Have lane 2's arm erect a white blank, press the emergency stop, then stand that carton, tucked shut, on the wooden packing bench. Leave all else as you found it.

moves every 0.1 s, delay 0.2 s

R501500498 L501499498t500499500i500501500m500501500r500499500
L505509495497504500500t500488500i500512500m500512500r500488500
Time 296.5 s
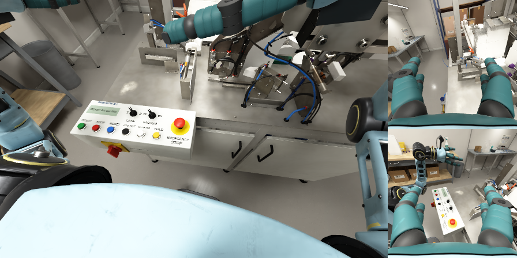C560 R503508297419532549549491587112t519434631i519566631m481566631r481434631e590552284 L419521353516514598597517482112t519566631i519434631m481434631r481566631e395586284 E515560

L511525491492509500500i500512500m500512500r500488500
R501499499 L515539487488514500500t500489500i500511500m500511500r500489500
L517544486487516500500t500490500i500511500m500511500r500489500
L518545485486517500500t500496501i500506501m500506501r500494501
L519546484486518500500t500487501i500520501m500520501r500480501
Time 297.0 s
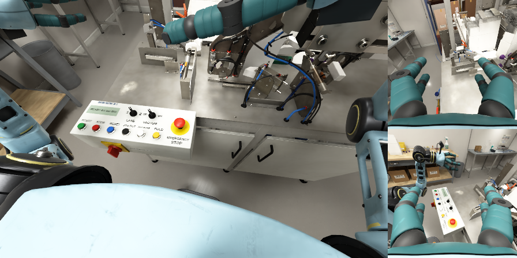C560 R503508297419533549549491587112t519434631i519566631m481566631r481434631e590552284 L422531350527524593594515469091t519553631i519446631m481446631r481554631e398590282 E515560

L519546481485518500500t500498500i500503500m500503500r500497500
L518546479485518500500t500489499i500517499m500517499r500483499e505515476
L517545476485517501500t500504499i500494499m500494499r500506499e497510467
L517546474485517501500t500504499i500494499m500494499r500506499e496508463
L517546471486517500500e495506460
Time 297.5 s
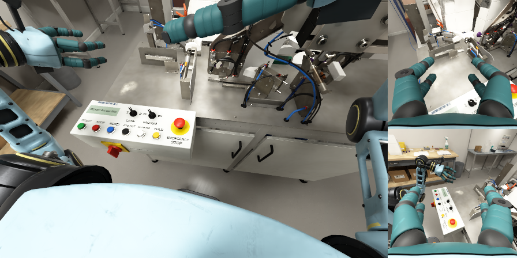C560 R503508297419533549549491587112t519434631i519566631m481566631r481434631e590552284 L431552342550542576582505443063t519541632i519462632m481462632r481538632e403600274 E515560

L517546468485518500500e498506461
L516546466485518500500e496502459
L516546465485518500500e498499460
L515545468487516500500e497496460
L513542474488514500500e495493466
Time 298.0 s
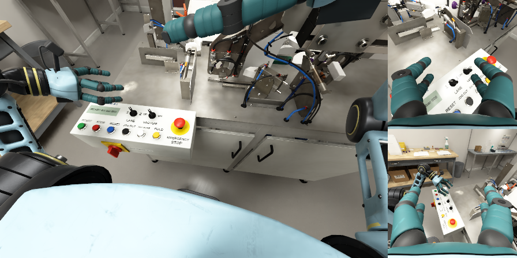C560 R503508297419532549549491587112t519434631i519566631m481566631r481434631e590552284 L438574329567556549564491424077t519547631i519454631m481454631r481546631e402603257 E515560

L511537484491510501500e497494476
L508532495e501498485
L506523503
L506513507
L508505508
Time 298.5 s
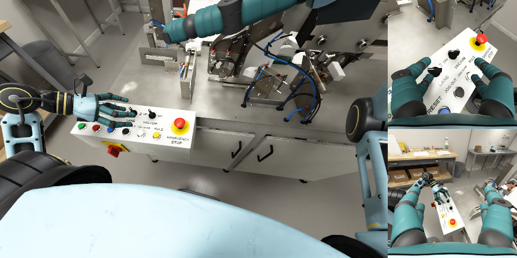C560 R503508297419532549549491587112t519434631i519566631m481566631r481434631e590552284 L444592321573561530551480417077t519547631i519454631m481454631r481547631e402602242 E515560

L509501508
L511500507m500499500
L512499505
L513499503
L513499499
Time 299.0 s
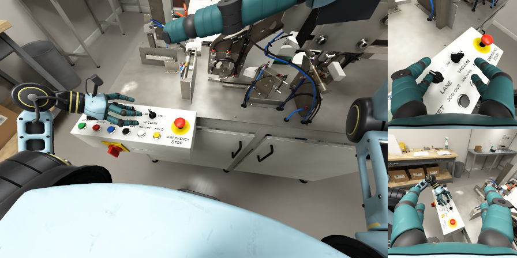C560 R503508297419533549549491587112t519434631i519566631m481566631r481434631e590552284 L447594324573562530551480417077t519547631i519454631m481453631r481547631e402602244 E515560

L511499497
hold
L501496501m500504500
L496491505
L494483507m500506501
